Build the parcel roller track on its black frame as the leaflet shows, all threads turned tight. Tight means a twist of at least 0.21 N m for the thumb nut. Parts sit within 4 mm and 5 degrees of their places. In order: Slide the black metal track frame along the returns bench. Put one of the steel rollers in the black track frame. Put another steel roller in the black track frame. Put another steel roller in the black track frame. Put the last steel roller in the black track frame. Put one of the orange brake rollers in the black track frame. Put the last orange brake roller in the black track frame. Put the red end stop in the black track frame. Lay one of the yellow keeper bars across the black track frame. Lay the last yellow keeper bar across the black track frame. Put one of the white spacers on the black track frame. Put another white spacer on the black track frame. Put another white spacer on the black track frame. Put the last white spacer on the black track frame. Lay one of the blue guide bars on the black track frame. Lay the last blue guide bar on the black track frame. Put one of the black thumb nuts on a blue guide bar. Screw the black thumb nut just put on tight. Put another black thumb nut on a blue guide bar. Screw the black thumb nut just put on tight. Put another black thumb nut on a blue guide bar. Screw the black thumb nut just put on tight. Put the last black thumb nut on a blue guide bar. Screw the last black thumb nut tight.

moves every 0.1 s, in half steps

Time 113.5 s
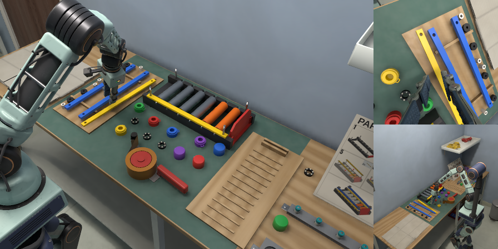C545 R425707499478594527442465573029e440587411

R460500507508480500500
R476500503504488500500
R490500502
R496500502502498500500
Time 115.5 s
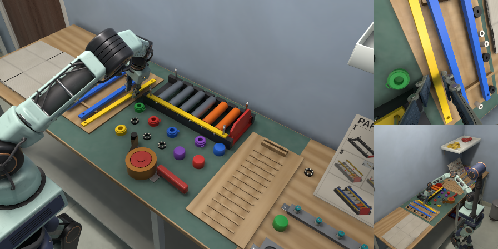C545 R445722525475593528434462565029e451614429

R496518506
R498510502
hold
R500502500
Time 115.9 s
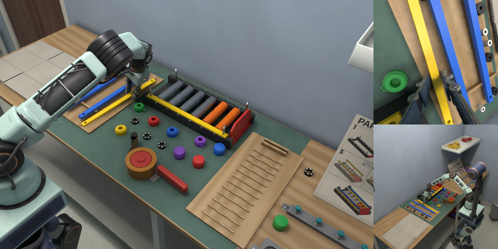C545 R444725526476593529434462565029e451616430

hold
hold
R500500500500500500471
hold
hold
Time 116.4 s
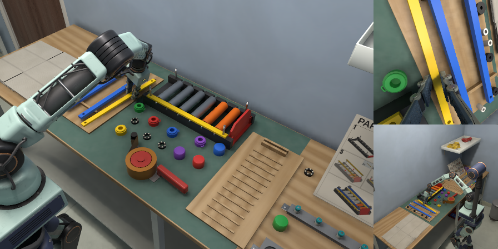C545 R444725526476593529434462565021e451616430

hold
hold
hold
hold
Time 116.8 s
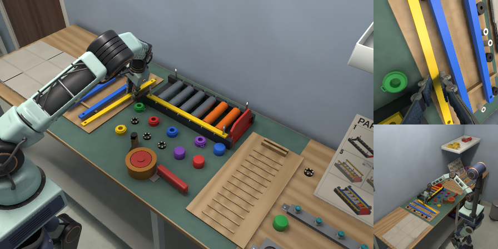C545 R444725526476593529434462565020e451616430

hold
R500490500
R500478500
R506462500500504500500e498482488
R516448498498510500500e496474484
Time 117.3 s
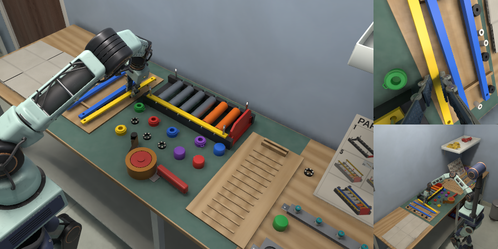C545 R445720526476593529435462566020e451613429

R532438493496518500500e489464482
R542432493494524500500e484460484
R552430490494530498500e485462482
R558432490494532498500e484464484
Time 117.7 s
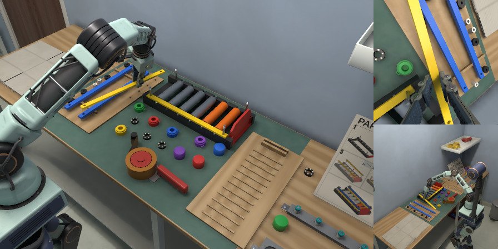C545 R453706524482594529447466578020e448605425

R558432490496534498500e482466487
R558432490496534498500
R560436488496534498500
R562440490498534500500
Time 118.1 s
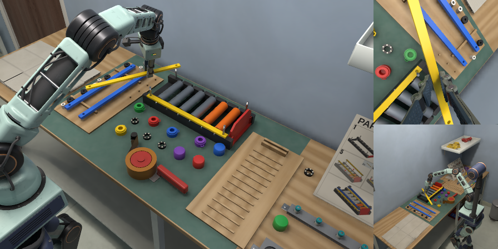C545 R466692522490595530468469590020e444598422

R568454490500534498500
R574470488500534498500
R582484486500534498500
R588494485500534498500
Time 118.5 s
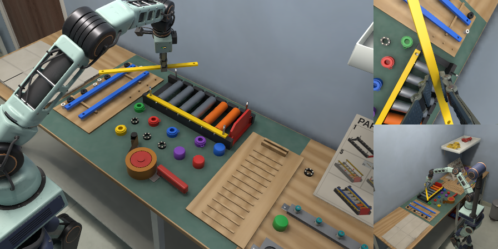C545 R482685519499595531492469595020e443597422

R590500485502534498500
R588500485504534498500
R586500483504534498500
R588504483504534500500
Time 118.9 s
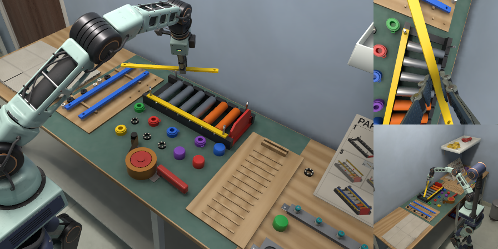C545 R502685515508595531517468593020e446601423

R586512487504532500500
R584520487506532498500e524536505
R582526488506534498500
R582530486508534498500
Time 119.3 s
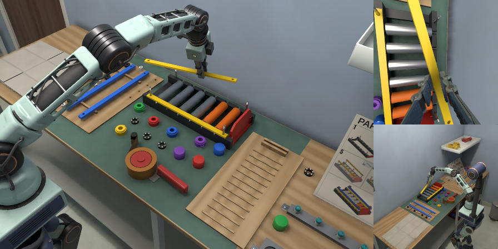C545 R520689512515594532540465585020e452610425

R578534488508530498500
R570534488508528498500
R554534490506522498500
R534532495504514498500
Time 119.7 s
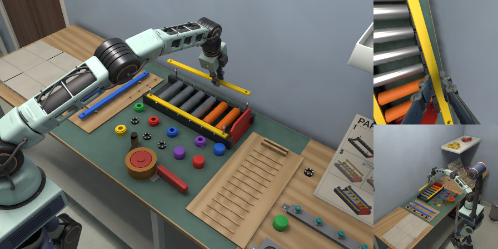C545 R535697510523592532556461573020e456620427

R518526497
R506516500500502500500
R500508500
hold
